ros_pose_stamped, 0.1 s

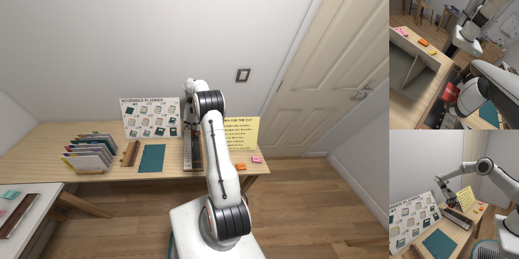R 595 -114 117, 1 -3 -100, -95 30 -2, 35, tips 21 27 177, 21 103 178, 9 64 89, -15 61 80, -31 60 73. Base. Camera 17 127 782, 64 -25 -73, -37 -93 0
pose: {position: {x: 0.5952, y: -0.1137, z: 0.1172}, orientation: {x: 0.592, y: -0.805, z: 0.016, w: 0.008}}
gripper: {position: 0.0350}
thumb: {thumb_x: 0.0210, thumb_y: 0.0270, thumb_z: 0.1767}
index: {index_x: 0.0211, index_y: 0.1031, index_z: 0.1782}
middle: {middle_x: 0.0093, middle_y: 0.0636, middle_z: 0.0893}
ring: {ring_x: -0.0147, ring_y: 0.0612, ring_z: 0.0799}
little: {little_x: -0.0314, little_y: 0.0596, little_z: 0.0726}
base: {forward: 0.0000, left: 0.0000, turn_left: 0.000}

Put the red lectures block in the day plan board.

pose: {position: {x: 0.5990, y: -0.1099, z: 0.0773}, orientation: {x: 0.575, y: -0.818, z: 0.012, w: -0.004}}
gripper: {position: 0.0200}
thumb: {thumb_x: 0.0210, thumb_y: 0.0320, thumb_z: 0.1757}
index: {index_x: 0.0220, index_y: 0.0970, index_z: 0.1771}
middle: {middle_x: 0.0093, middle_y: 0.0636, middle_z: 0.0913}
ring: {ring_x: -0.0147, ring_y: 0.0602, ring_z: 0.0809}
little: {little_x: -0.0304, little_y: 0.0586, little_z: 0.0736}
